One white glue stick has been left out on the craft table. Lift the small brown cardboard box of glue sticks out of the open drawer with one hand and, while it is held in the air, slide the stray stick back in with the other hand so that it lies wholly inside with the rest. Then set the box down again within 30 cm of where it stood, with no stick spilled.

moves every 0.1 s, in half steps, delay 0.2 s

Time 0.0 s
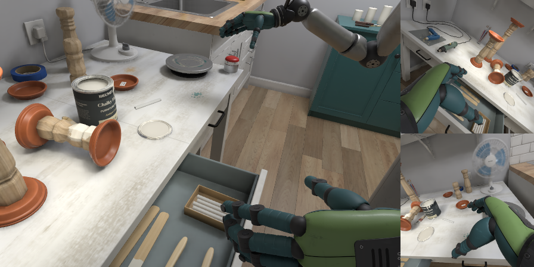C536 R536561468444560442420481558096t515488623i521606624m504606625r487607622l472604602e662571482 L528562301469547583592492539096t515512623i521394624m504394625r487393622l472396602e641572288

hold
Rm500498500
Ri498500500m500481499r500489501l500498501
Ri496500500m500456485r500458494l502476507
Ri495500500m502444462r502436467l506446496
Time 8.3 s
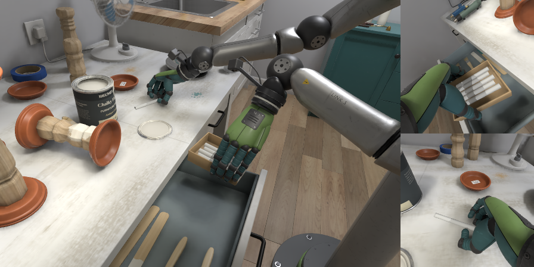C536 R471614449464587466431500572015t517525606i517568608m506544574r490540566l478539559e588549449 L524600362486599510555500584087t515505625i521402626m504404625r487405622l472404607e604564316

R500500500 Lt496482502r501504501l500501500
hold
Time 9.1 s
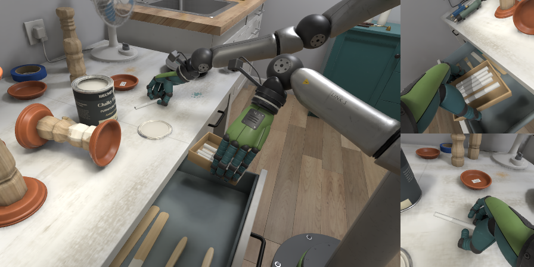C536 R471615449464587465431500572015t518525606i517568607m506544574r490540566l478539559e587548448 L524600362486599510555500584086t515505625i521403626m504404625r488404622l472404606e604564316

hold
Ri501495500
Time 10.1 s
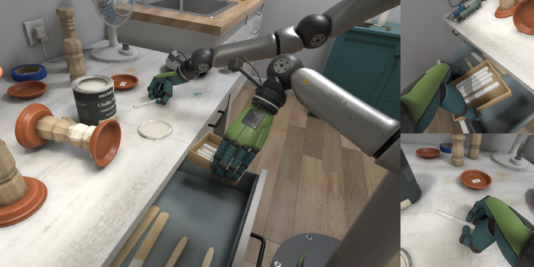C536 R471615449464587466431500572002t518533606i519557608m506544574r490540566l478539559e587548448 L524600362486599510555500584086t515505625i521403626m504404625r487405622l472404606e604564316

Rt500504497i500496497m500500497r500500497l501501498
Rt501506497i501495497
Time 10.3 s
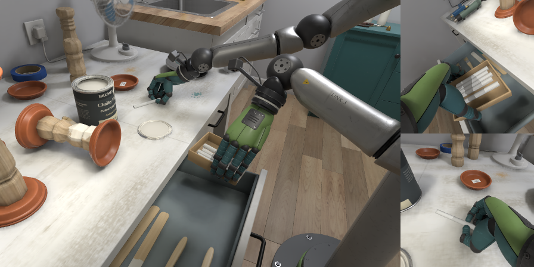C536 R471615449464587466431500572001t518534607i519556609m506544574r490540566l478539559e587548448 L524600362486599510555500584086t515505625i521403626m504404625r487405622l472404606e604564316

Ri501495498m500500497r500500497l501501497
R500494500t500505498i501494497m500500497r500500497
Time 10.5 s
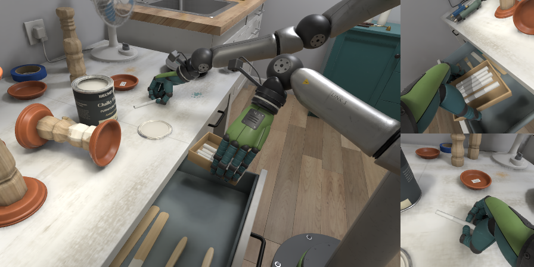C536 R471615449464587466431500572001t518534606i519555607m506544573r490540565l478539559e587548448 L524600362486599510555500584086t515505625i521403626m504404625r487405622l472404606e604564316

R500488500m500500497l500500498
R500480502m500500497r500500497l500500498 Lt499482502r501503500l499500500
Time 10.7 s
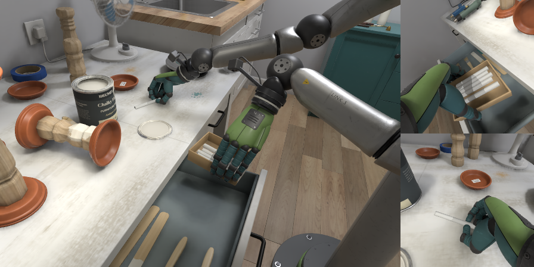C536 R471615449464587466431500572000t518535605i519555608m506544571r490540563l479540557e587548448 L524600362486599510555500584086t515505625i521403626m504404625r487405622l472404606e604564316

R500470500t501505498m500500497r500500497l500500498
R504454499
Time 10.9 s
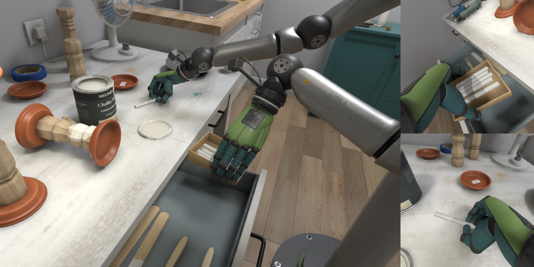C536 R471614449464587466431500572000t517535606i519555608m506544569r490540562l479540556e588549449 L524600362486599510555500584086t515505625i521403626m504404625r487405622l472404606e604564316

R509442496m500500497r500501497l500501498
R519430494
